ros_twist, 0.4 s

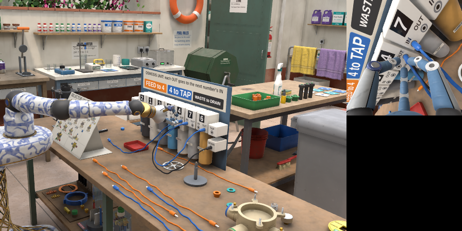R 689 -458 226, 94 -2 -34, -34 0 -94, 19, tips 0 -18 147, 15 9 147, -15 8 147. Base. Camera -486 -1882 741, 61 75 -26, 78 -63 4

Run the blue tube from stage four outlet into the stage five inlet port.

twist: {linear: {x: -0.084, y: 0.001, z: 0.117}, angular: {x: 0.01, y: 0.02, z: -0.01}}
gripper: {position: 0.018}
thumb: {thumb_x: 0.000, thumb_y: 0.003, thumb_z: 0.000}
index: {index_x: -0.001, index_y: -0.002, index_z: -0.001}
middle: {middle_x: 0.003, middle_y: -0.001, middle_z: -0.001}
cmd_vel: {linear: {x: -0.002, y: 0.000}, angular: {z: -0.005}}
